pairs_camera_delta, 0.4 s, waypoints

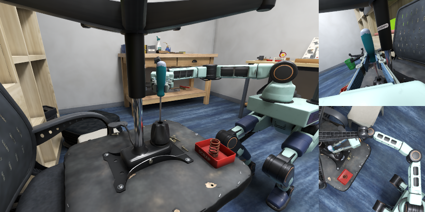R 5 -62 504, -4 34 -94, -100 -3 3, 21. Base. Camera 886, 0 -94 -33

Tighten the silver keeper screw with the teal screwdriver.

position x=+0 y=+8 z=+2 rotation rx=+0.0 ry=+1.9 rz=+0.7 grip=-21 | base forward=+0 left=+0 turn_left=+0.0
